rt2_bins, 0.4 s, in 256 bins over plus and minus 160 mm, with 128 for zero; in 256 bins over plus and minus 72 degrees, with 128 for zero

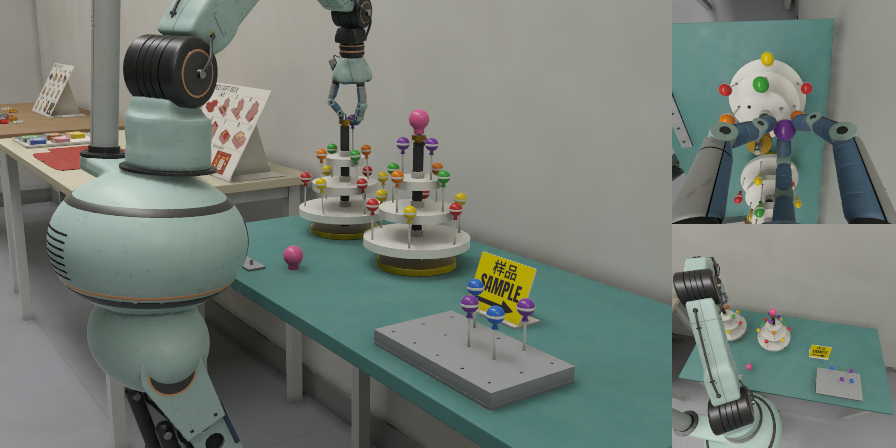R 558 309 277, 8 11 -99, 84 -54 1, 21, tips 0 -18 146, 18 9 145, -15 8 146. Base. Camera -503 -1315 499, 51 82 -24, 85 -53 0

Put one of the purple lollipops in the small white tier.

0 129 128 121 128 128 128 244 128 128 128 128 128 128 128 128 128 128 128 128
